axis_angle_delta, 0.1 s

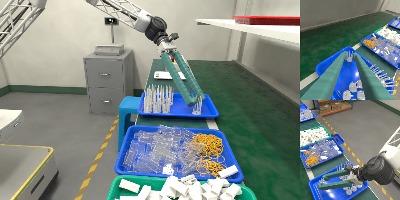R 1220 -46 68, 47 -56 -68, -75 -66 2, 34. Camera 1073 -880 413, -6 92 -39, 100 7 1

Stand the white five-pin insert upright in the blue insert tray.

position: 0.0 0.0 0.0; rotation: -0.52 0.80 -0.30 0.1; gripper: 5.4
